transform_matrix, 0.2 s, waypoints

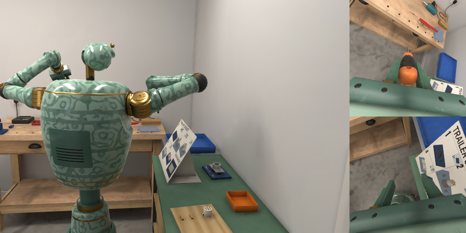R 439 -199 353, 47 12 -88, 25 -97 0, 62. L 402 328 489, 65 -1 -76, 38 -86 33, 33. Base. Camera -1176 -581 686, 97 15 -21, 16 -99 4
right matrix: 0.850 0.245 0.466 0.439 0.216 -0.970 0.116 -0.199 0.480 0.002 -0.877 0.353; gripper: 0.062
left matrix: 0.659 0.382 0.648 0.402 0.507 -0.862 -0.007 0.328 0.556 0.334 -0.762 0.489; gripper: 0.033
base: 0.000 0.000 0.000

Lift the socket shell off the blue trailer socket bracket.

right matrix: 0.854 0.228 0.468 0.442 0.201 -0.974 0.108 -0.207 0.480 0.002 -0.877 0.355; gripper: 0.066
left matrix: 0.658 0.382 0.649 0.402 0.507 -0.862 -0.007 0.328 0.556 0.334 -0.761 0.489; gripper: 0.000
